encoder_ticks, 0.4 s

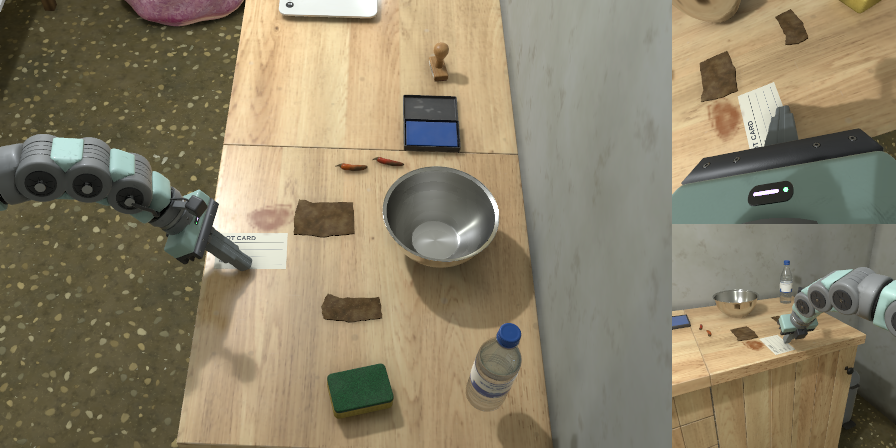R joints 67 -4 4 27 -10 -19 27, 208 -462 17, 3 -64 -77, -100 -4 -1, 0. Torso joints 515. Base. Camera -468 -766 1187, 56 11 -82, 21 -98 1
2810,2005,2089,2352,1940,1827,2351,0,515,0,0,2048

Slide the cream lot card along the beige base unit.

2809,2005,2088,2353,1937,1824,2352,0,515,0,0,2048
